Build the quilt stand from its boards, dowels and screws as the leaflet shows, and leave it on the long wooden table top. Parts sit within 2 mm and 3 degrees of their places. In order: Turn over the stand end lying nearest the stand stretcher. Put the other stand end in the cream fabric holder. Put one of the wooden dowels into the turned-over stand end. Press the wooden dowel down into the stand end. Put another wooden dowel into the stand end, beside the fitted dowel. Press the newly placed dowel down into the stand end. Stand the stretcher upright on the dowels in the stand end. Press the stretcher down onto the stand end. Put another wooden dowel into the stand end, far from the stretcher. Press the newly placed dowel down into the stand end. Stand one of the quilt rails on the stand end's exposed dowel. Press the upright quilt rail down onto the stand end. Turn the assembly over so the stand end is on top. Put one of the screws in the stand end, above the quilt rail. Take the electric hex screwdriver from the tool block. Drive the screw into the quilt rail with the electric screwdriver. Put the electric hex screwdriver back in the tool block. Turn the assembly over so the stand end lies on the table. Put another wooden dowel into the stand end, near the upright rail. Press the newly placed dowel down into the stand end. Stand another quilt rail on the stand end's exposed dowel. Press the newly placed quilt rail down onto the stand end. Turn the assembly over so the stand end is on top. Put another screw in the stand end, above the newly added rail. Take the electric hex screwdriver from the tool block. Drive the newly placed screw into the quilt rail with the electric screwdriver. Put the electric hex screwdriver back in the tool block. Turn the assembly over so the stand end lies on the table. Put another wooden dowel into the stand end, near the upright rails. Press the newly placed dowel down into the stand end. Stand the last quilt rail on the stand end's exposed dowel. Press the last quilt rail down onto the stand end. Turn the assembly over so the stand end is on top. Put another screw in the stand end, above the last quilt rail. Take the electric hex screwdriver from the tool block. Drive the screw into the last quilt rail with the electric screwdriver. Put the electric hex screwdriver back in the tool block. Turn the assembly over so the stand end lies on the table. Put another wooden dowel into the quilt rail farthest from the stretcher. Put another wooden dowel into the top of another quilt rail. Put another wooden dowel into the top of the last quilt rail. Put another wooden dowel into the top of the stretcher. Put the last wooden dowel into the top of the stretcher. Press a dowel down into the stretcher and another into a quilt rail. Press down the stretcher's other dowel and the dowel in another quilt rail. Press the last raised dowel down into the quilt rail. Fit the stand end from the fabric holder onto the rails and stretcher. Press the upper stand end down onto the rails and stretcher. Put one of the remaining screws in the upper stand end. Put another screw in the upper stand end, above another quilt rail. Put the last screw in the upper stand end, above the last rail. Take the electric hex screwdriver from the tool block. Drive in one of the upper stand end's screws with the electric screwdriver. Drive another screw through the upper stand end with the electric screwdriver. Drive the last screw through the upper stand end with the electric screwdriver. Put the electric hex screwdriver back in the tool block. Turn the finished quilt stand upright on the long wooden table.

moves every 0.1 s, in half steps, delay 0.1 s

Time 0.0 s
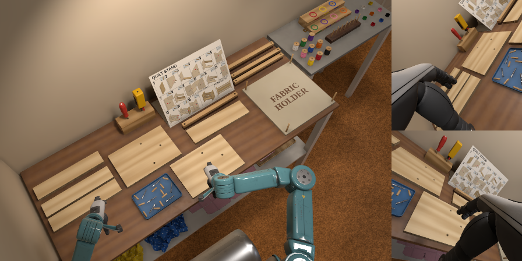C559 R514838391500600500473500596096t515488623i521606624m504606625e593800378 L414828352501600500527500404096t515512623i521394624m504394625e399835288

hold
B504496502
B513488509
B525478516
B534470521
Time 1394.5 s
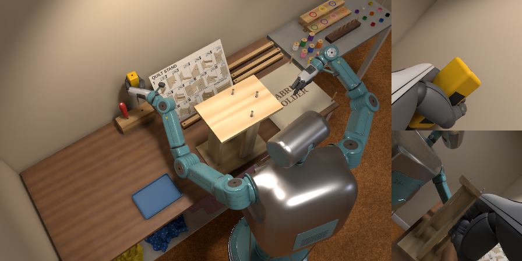C559 R610825495461587469432450446000t521544580i517548625m506544575e686829480 L425809509465497594594502535000t516463620i521448622m505460618e488851417

L518430459498518500500
L526450454498528500500
L536462451500536500500
L540468449500540500500
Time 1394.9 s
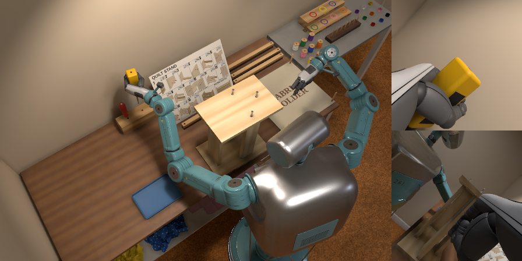C559 R610825495461587469432450446000t521544580i517548625m506544575e686829480 L431798500482497598598502518000t516463620i521448622m505460618e481851408

L540470449498540500500t500480493m501508494e455492422
L538470449498540500500e457482420
L538472451498540498500e462478423
L538470451500540498500e466474425
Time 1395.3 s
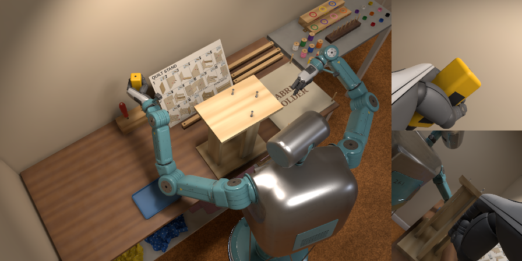C559 R610825495461587469432450446000t521544580i517548625m506544575e686829480 L440791490511497599599502489000t516463620i521448622m505461618e472848392

L538470451500538500500
L538470451498538500500
L536470451498540500500
L536468451500540498500
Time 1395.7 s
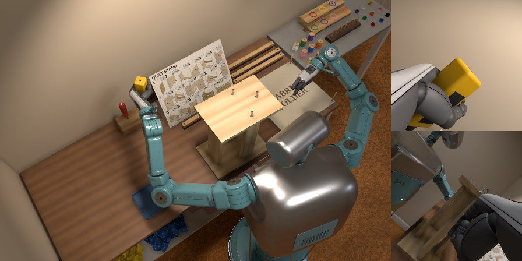C559 R610825495461587469432450446000t521544580i517548625m506544575e686829480 L450785479538498593593503462000t516463620i521448622m505461618e467842379

L536470453500538498500m501509493
L532474459500534500500
L525476466500528500500
L516484477498520498500
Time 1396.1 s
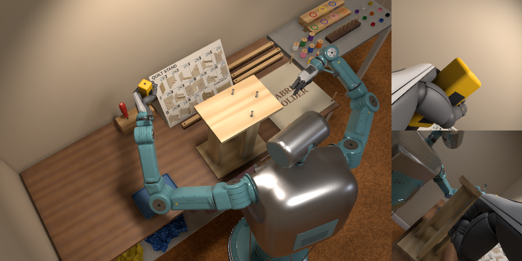C559 R610825495461587469432450446000t521544580i517548625m506544575e686829480 L458780470559497581581503441000t516463620i521448622m505461618e466839374

L511488485500512500500
L505494492500506500500
hold
hold
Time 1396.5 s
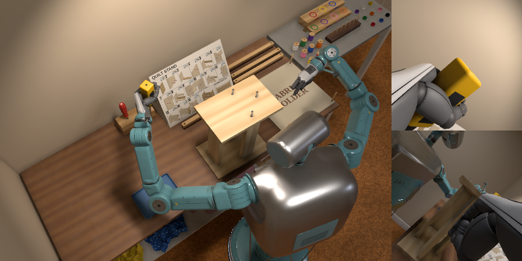C559 R610825495461587469432450446000t521544580i517548625m506544575e686829480 L460779468563497577577502437000t516463620i521448622m505461618e466839374

hold
R500496500 L502494498t499480493
R500486498e500484496 L502484498500500502500e500486500
R500472496e501468494 L500472496e504472500
R502460496e499456490 L501458494e506460499
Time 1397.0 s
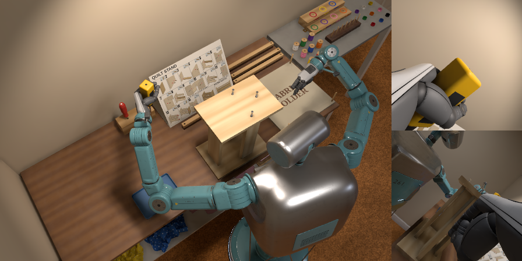C559 R610823495461587469432450446000t521544580i517548625m506544575e686826480 L460777468564497577577503437000t516463620i521448622m505461618e466836374

R502452498e497448492 L502450496e506452501
R500444500e495444494 L502442500e504446504
R500448500502500500500e495448494 L500446500m501509492e504450504
R500458500e495454492 L500456500e506456501
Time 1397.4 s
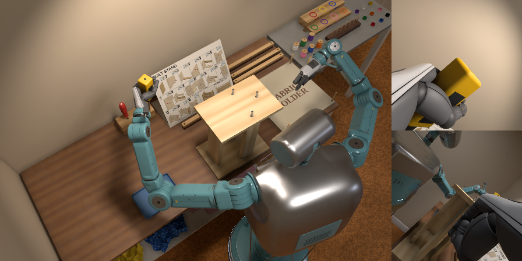C559 R610812494461587469432450446000t521544580i517548625m506544575e684815478 L460765467564497577577503436000t516463620i521448622m505461618e467826375

R500458500500500500500e495454492 L500458500e506456501
R500458500e497454492 L500458500e506458501
R500458500e497454494 L500458500e506458501
R500460500e497456494 L500458500e506458501
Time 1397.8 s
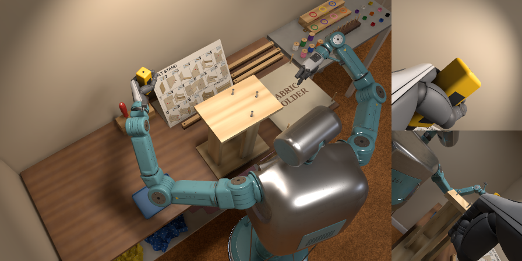C559 R610804494461587469432450446000t521544580i517548625m506544575e683805477 L460757467564497577577503436000t516463620i521448622m505461617e468817375

R500462500e497456494 L502460500e506458501
R502464500e497458494 L502462500e506460501
R500460500e495456494 L500460502e506458503
R500458500e495454494 L500458502e506456503
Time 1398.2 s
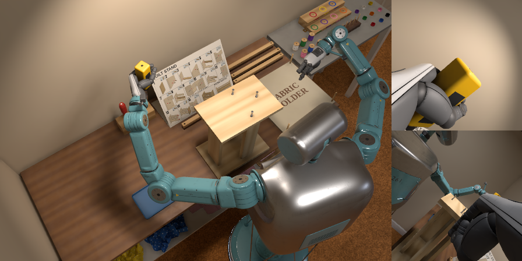C559 R610795494461587469432450446000t521544580i517548625m506544575e682796476 L460749468564497577577503436000t516463620i521448622m505461617e470808376

R500458500e495452494 L500458500e506456503
R500462502e497454494 L500460500e506458503
R500470502e497458494 L498468502e506464501
R500480502e499468494 L500480504e506474501
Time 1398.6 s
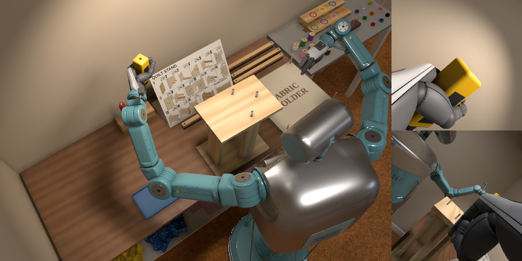C559 R610787495461587469432450446000t521544580i517548625m506544575e681786474 L460740468564497577577503436000t516463620i521448622m505461617e471800376

Lt499481493i498521490m501510492
R500500500498500500500
hold
hold
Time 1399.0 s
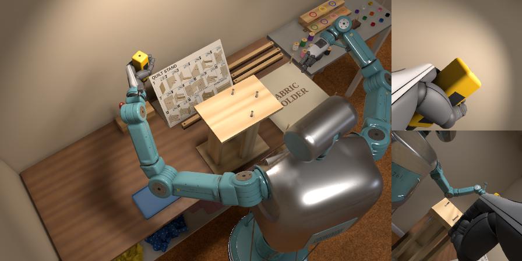C559 R610786495461587469432450447000t521544580i517548625m506544575e681784474 L460739468564497577577503437000t516463620i521448622m505461617e471799376

L500496498
hold
B496503500
B486510500
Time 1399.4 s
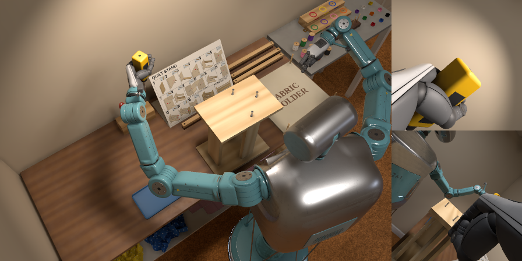C559 R610786495461587469432450447000t521544580i517548625m506544575e681784474 L459739468564497577577503437000t516463620i521448622m505461617e471799376

B474518499
B463526498
B456531498
B454532498
